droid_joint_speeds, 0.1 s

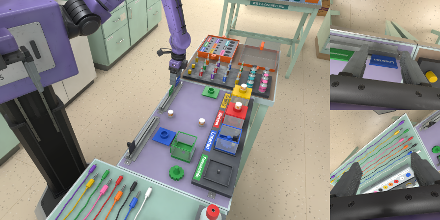R joints 143 29 72 112 104 103 -139, 355 -48 410, 0 0 -100, 0 100 0, 94. L joints 152 49 -63 108 18 -24 -52, 151 609 46, -6 -3 -100, -44 90 0, 62. Torso joints 822. Base. Camera 840 -46 704, -56 48 -68, 65 76 0

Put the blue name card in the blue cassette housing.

[0.00, 0.01, 0.00, 0.00, 0.00, 0.00, 0.00, 0.00, -0.01, 0.00, 0.01, 0.00, 0.00, -0.01, 0.01, 0.34, 0.000, 0.000, 0.000, 0.00]
